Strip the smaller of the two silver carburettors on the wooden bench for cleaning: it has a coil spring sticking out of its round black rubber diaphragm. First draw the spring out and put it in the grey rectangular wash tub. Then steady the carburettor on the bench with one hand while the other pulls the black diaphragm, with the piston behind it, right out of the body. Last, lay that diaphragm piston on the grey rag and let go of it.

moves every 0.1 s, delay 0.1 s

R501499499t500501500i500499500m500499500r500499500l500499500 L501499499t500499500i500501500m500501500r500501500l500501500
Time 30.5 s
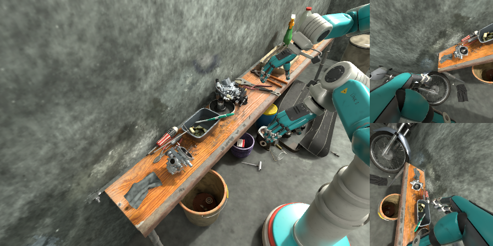C545 R560599394500600500400500496064t510492581i514569582m503570583r492570580l481569568e626569419 L547598336500600500600500504063t510508581i514431582m503430583r492430580l481431568e565560284

R491497493496503501500t500512501i500488501m500488500r500488500l500491504 L497496497504498500500t500488501i500512501m500512500r500512500l500509504
R476492485490507501500t500514501i500487501 L492490494510495499500t500486501i500513501
R467490480486510501500t500512500i500489500m500488500r500489500l500492503 L489487492515493499500t500488500i500512500m500512500r500511500l500508503
R467490480485512501500t500510500i500491500m500490500r500490500l501491501 L488487492516492499500t500490500i500510500m500512500r500512500l501509501
R470491482484512502500i500497500m500497500r500493500 L490489492516493499500t500493500m500509500r500509500l500506501
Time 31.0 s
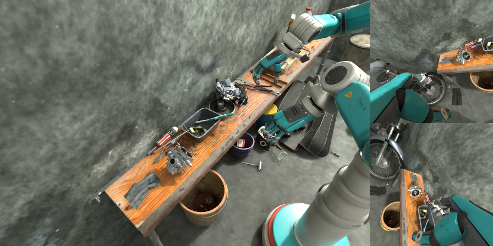C545 R550596388499599485400500507040t510506582i514555583m503556583r492557580l481559572e615570421 L544594335500599515599498511039t510494582i514445583m503444583r492443580l481441572e566560279

R472491483484511502500t501521495i500489498m500493498r500495500l500495500 L492489493516493499500t501487498i500505499m500504499r500507500l500507500
R474491483484511502500t500508498i500496499m500497499 L492490493516492499500t500496500i500504500m500504500r500504500l500505500
R475492484484511502500t502518494i500488498m500492499 L492490493515492499500t501490497i500508498m500504499l500505500
R476493485484511502500t500490502i500503501m500500501 L492491494515493499500t502478491i500515496m500508498l500502500
R477493485485512502500 L493491494516493499500t500494499i500503500m500501500
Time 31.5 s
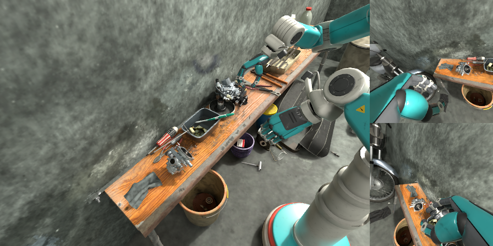C545 R535592378491590457404503528010t511525579i514543582m503547582r492550580l482552572e601577414 L538588332498590543597491523015t511480581i514456582m503454582r492453580l482451572e570560270

R477493485485512502500t499487503 L493492494516492499500t499509503i500494502m500498501
R478493485484511502500 L493492494516492499500e507500490
R478493486484511502500i500501500 L493492494516493498500
R478494486484512502500 L493492495516493498500
R478494486485512501500 L494492495515492499500
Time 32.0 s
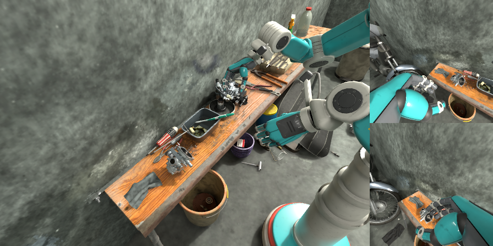C545 R522588369478574437412512545028t510512582i514550583m503550583r492550580l482552572e591583404 L534584330492574567593481532021t510484582i514453583m503453583r492453580l482451572e575561264

R479494486485511501500 L494492495515492499500
R479494486484511502500 L493492495516492499500
R478494486484512502500 L493492495516492499500
R478494486484512502500 L494492495515493499500
R478493485484512502500 L494492495515493499500
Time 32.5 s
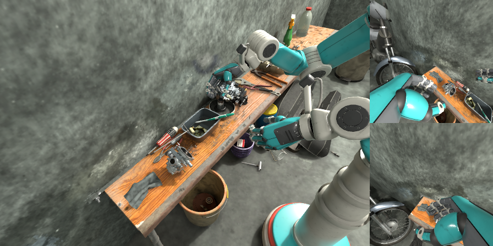C545 R509585361462553424422526557028t510512582i514550583m503550583r492550580l482552572e584586392 L529579328482553583587469538021t510484582i514453583m503453583r492453580l482451572e579564261

R478493485485512502500 L493492496516492499500
R477494484485511501500e484493481 L493492496516492499500
R475494484484511501500e483489487 L493492496516493499500
R474493484484512502500e482486488 L493491496515493499500
R473492483484512502500e480483485 L492490496515492499500
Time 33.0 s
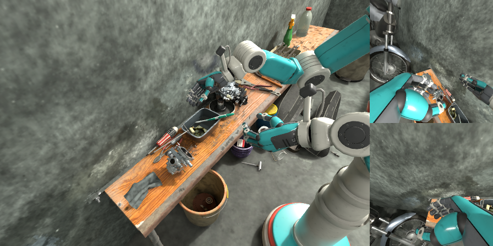C545 R496581352445530422435543563028t510512582i514550583m503550583r492550580l482552572e577584381 L525575325471527592581457539021t510484582i514453583m503453583r492453580l482451572e583566260

R472492481484512502500e479479482 L491490496516492499500
R469491480485511502500e477474476 L490489496516493498500
R467490479485511501500e474465470 L489488495515493498500
R476492483489508501500e480467476 L492490496511494499500
R491496492 L497495498506497500500
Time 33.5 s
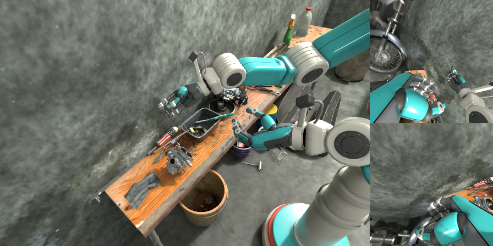C545 R478576341429508430446559560028t510512582i514550583m503550583r492550580l482552572e566572369 L518568322459503591575444536021t510484582i514453583m503453583r492453580l482451572e584569261

R501498500499501500500
R503499502
L502499502
hold
hold
hold
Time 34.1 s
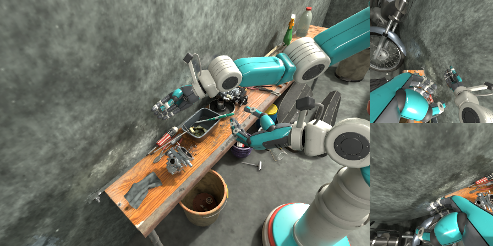C545 R477576340428506431447560560028t510512582i514550583m503550583r492550580l482552572e564568367 L518568322457500590575443535021t510484582i514453583m503453583r492453580l482451572e584570261

L502499501
L503498502
hold
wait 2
L502501501
R503502501e499501498 L502503501e498504502
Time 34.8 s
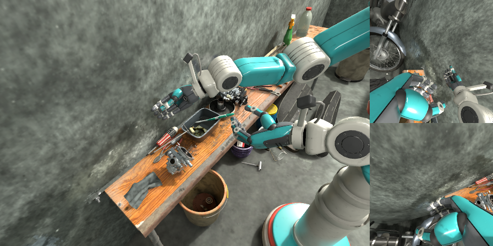C545 R477576340428506431447560560028t510512582i514550583m503550583r492550580l482552572e564568367 L518567322457500590575443535021t510484582i514453583m503453583r492453580l482451572e584570261

R503506501e499506496 L502506501e499511504
R503510501e499510495 L501510501e499517505
R503513501e499514496 L501513501e499521505
R503516501e499518496 L501516501e499525505
R502519501e498520496 L502520501e499527505
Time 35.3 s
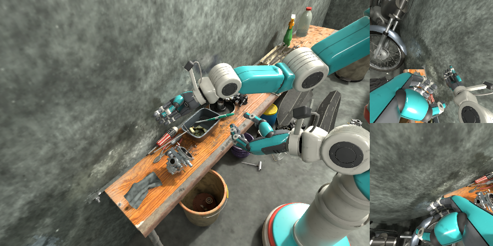C545 R477581340428506431447560560028t510512582i514550583m503550583r492550580l482552572e564573365 L518573322457500590575443535021t510484582i514453583m503453583r492453580l482451572e584577263

R502522501e498521496 L502523501e500529505
R502525500e499522497 L501525501e501530506
R503524501e499522497 L501524501e500529505
R503522501e499522497 L501522501e499527505
R503520501e498521498 L502521501e499525504
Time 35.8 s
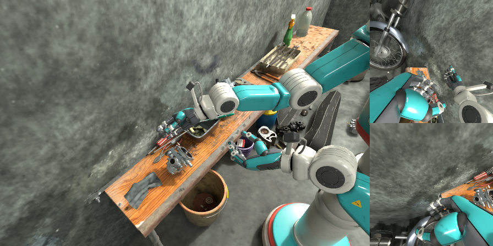C545 R477594340428506431447560560028t510512582i514550583m503550583r492550580l482552572e564586364 L518586322457500590575443535021t510484582i514453583m503453583r492453580l482451572e585592265

R502518501e498520498 L502519500e498523503
R502519501e498520498 L501519500e498523503
R502520501e498521498 L501520501e498524504
R502519501e498521498 L501520501e497524504
R502520501e498522498 L501520501e498525503
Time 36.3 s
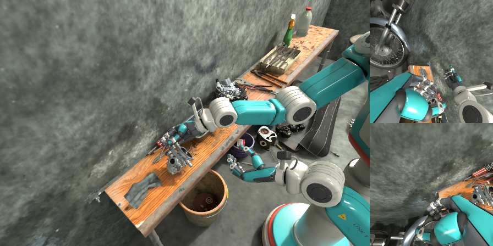C545 R477605340428506431447560560028t510512582i514550583m503550583r492550580l482552572e564599362 L518597322457500590575443535021t510484582i514453583m503453583r492453580l482451572e585605266

R502520501e498522498 L502520501e498525503
R502521500e498522498 L502521501e498525503
R502520500e498522498 L501520501e498525503
R502521501e498523499 L501521501e498525504
R502521501e498523499 L501521501e498525503
